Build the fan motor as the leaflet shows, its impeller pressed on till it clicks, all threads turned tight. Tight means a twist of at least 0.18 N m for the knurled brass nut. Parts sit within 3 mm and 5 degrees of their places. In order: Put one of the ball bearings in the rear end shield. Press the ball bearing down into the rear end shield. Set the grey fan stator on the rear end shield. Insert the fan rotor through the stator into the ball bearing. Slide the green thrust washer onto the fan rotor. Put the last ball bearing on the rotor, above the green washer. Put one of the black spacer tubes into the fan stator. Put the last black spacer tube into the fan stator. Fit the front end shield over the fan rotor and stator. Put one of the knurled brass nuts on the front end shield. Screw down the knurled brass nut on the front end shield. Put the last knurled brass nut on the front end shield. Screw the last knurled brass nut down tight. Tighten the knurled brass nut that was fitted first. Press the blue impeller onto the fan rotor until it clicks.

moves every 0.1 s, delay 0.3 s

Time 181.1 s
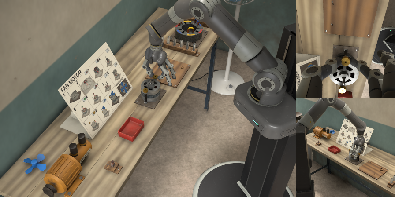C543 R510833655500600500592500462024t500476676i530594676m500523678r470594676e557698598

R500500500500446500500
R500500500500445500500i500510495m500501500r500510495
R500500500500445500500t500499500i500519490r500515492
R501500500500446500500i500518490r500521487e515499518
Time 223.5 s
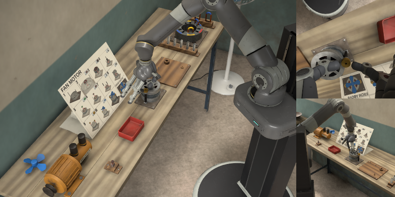C543 R497836629500600500423500436029t500473658i530624657m500525660r470625657e571702620

Rt500500501i500503498m500502502r500501499
Rr500503497
Rm500503502r500503497
R500500500500501500500t500499500r500505496
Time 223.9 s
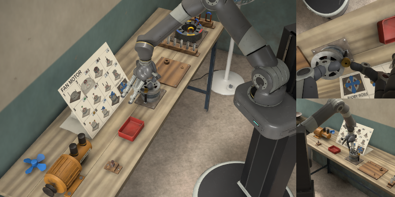C543 R497836629500600500424500435022t500475657i530622659m500521659r470619662e571702620

R500500500500503500500m500501500r500505496
R500500500500503500500r500505496
R500500500500502500500r500503497
R499500500
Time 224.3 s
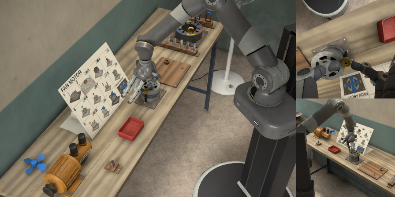C543 R497836629500600500422500437026t500474658i530625657m500523660r470621660e571702620

Rr500501499
Rr500504497
Rt500504500m500495499r500503497
Rt500505500
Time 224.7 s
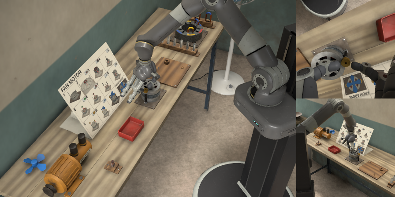C543 R497836629500600500421500438026t500474658i530625657m500524660r470622660e571702620

Rm500495499
Rt500504500m500495500
Rt500498500m500500501
Rt500504497i500498502m500490495r500497503
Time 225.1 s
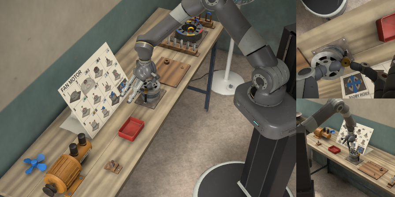C543 R497836629500600500421500438018t500478658i530625657m500520660r470624657e571702620

Rt500511493i500495505m500480488r500493506
Rt500516490i500491508m500473482r500493506
Ri500491507r500492506
Rt500518490i500492506m500471482r500492506
Ri500492506r500492506
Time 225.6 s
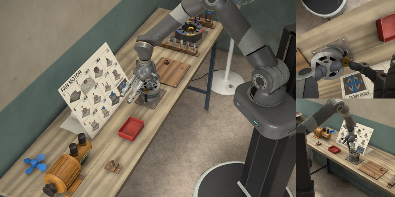C543 R497836629500600500421500438018t500478657i530622660m500519660r470621660e571702620

Ri500492505r500492505
Ri500492505m500471481r500492505
R500501500500504500500r500492505e502501503
R500501500500522500500i500494504r500492505
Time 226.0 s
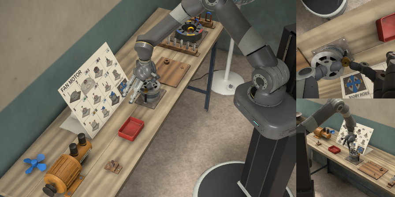C543 R497836629500600500421500438017t500479658i530612667m500519661r470612667e571702620

R500501500500542500500i500494503r500492504
R500501500500552500500
R500501500500554500500
R500501499500555500500i500497501r500496502
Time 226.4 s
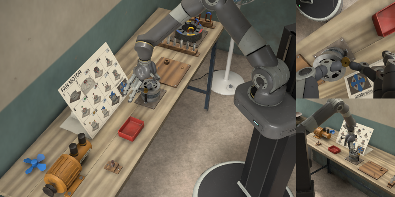C543 R497836629500600500406500467017t500479658i530603673m500519661r470601674e570701618

R500500499500555500500i500496502e493495485
R499500499500555500500
R499500500501553500500
R499500500501534500500
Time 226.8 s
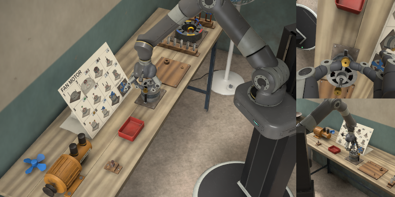C543 R497836629500600500412501547017t500479658i530598675m500519661r470596676e566698611

R499500500501513501500
hold
hold
R499500500500499500500t500514492i500499500m500476485
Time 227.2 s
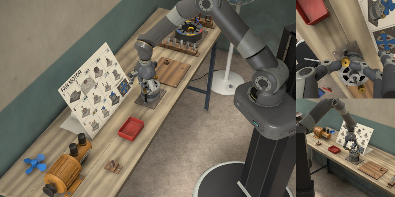C543 R497836629500600500447500585017t500479658i530596676m500519661r470595677e564697606

R499501500500498500500t500506497m500490495
R499501500500499500500t500499500i500501500m500501500
Rt500498500i500501500m500502500
Rt500496500m500504500
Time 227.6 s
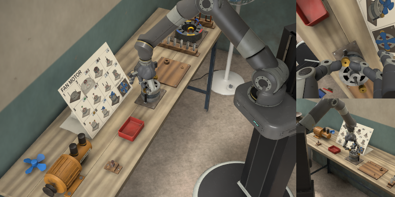C543 R497836629500600500446500584017t500478658i530595676m500519661r470595677e564697606

R499500500t500495500m500505500
Rt500497500i500510494r500511494
R500500500500496500500i500516490r500517491
R500500500500477500500i500520487r500519489e505502510
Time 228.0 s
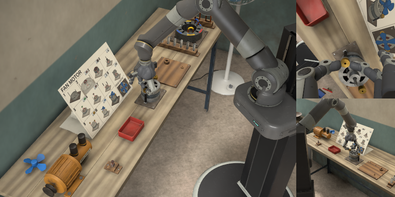C543 R497836629500600500446500584022t500476658i530596676m500521661r470595677e564697606

R501500500500457500500i500518488m500500499r500516489
R501500500500447500500i500514490r500513490
R500500500500445500500r500510491
R499500500500446500500i500504497r500507494
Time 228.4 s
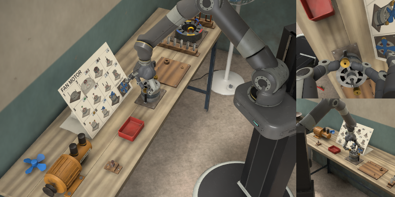C543 R497836629500600500421500561027t500474658i530616664m500524661r470613666e566698610

R500500500500446500500i500502498e510507517
R500500500500447500500
R500499500500450500500i500501499
R500500500500468500500i500503497
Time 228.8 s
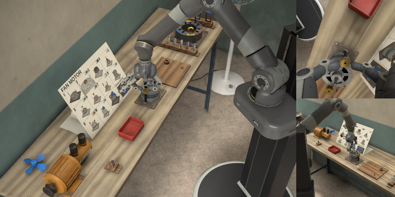C543 R497836629500600500402500482027t500474658i530624658m500524660r470624657e569700617

hold
R500500500500499500500
Rt500503500i500502498m500497500
Rt500505500m500495500
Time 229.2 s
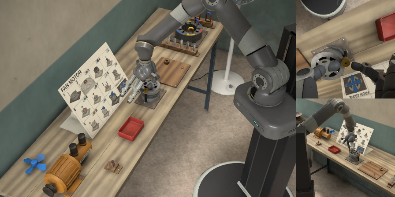C543 R497836629500600500421500438027t500474658i530622659m500524660r470624657e571702620

hold
Rt500504500i500503497m500495500
Rt500503500m500495500
Rt500500499m500496498
Rt500507495i500501499m500486492r500495504
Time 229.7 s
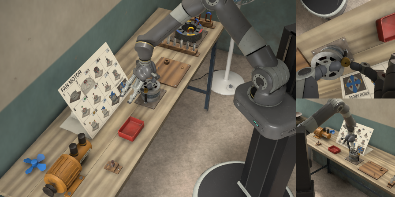C543 R497836629500600500421500438018t500478658i530621660m500519660r470624657e571702620

Rt500514491i500497502m500476485r500493506
Rt500517490i500494505m500473482r500492506
Rt500518490i500493505m500471482r500492506
Ri500495504r500492506
Ri500496503r500492505
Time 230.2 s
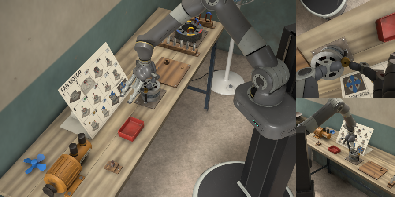C543 R497836629500600500421500438018t500478658i530617664m500519660r470620661e571702620

Rt500518489i500494504m500471481r500492505
Ri500497502r500492505
R501500500500502500500r500492505
R501500500500517500500i500499501r500492504
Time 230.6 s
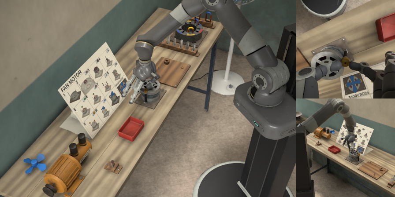C543 R497836629500600500421500438017t500478658i530611668m500519661r470610668e571702620

R501500500500535500500r500492504
R501500500500544500500r500493504e494496492
R501500500500545500500i500501500r500495503
R500500500500545500500
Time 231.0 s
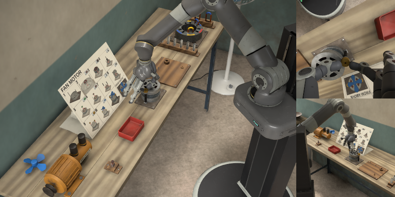C543 R497836629500600500416500446017t500478658i530608670m500519661r470602672e571701619

R500500499500543500500
R500500499500529500500
hold
hold
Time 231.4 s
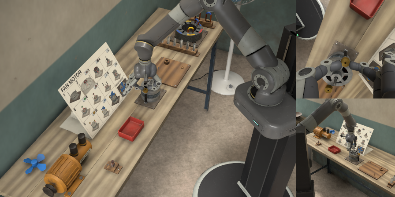C543 R497836629500600500402500517017t500478658i530607671m500519661r470595676e567699613

hold
R500500500500519500500
R500500500500537500500
R500500500500543500500e495497489
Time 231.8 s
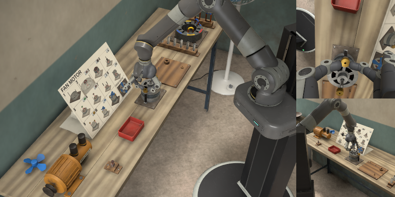C543 R497836629500600500406500534017t500478658i530607671m500519661r470595676e567699612

R500500500500540500500
R500500500500526500500
hold
hold
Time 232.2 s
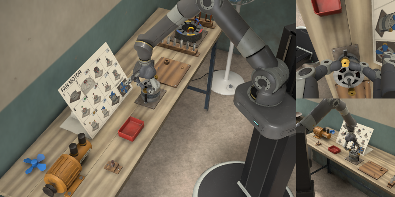C543 R497836629500600500429500570017t500478658i530607671m500518660r470595676e565698609

hold
Rt500510495m500484492
Rt500500499i500501500m500499500
Rt500498500m500501500
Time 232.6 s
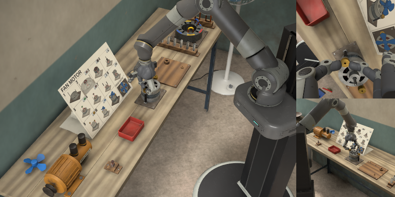C543 R497836629500600500445501584017t500478659i530607671m500518661r470595676e564697607

Rt500497500m500503500
Rt500496500i500501500m500505500
Rt500496500i500507496m500505500r500511494
Rt500498500i500511492r500519490
R500500500500496500500i500512491r500520488
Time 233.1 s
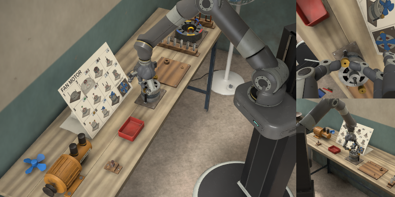C543 R497836629500600500446500584022t500476659i530608670m500520661r470595676e564697607

R500500500500477500500r500516489
R500500500500457500500i500507494m500500499r500507495
R501500500500447500500t500501499i500505496r500507495
R501500500500446500500e511505518
